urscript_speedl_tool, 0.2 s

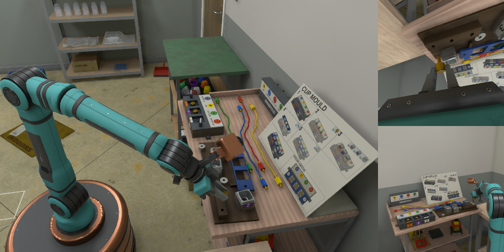R 108 701 553, 67 74 1, -1 0 100, 22. Camera 1671, 0 61 79, 100 0 0

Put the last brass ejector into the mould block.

speedl(in_tool([-0.055, 0.195, -0.096, -0.05, 0.01, -0.06]), a=5)
rq_move(255)
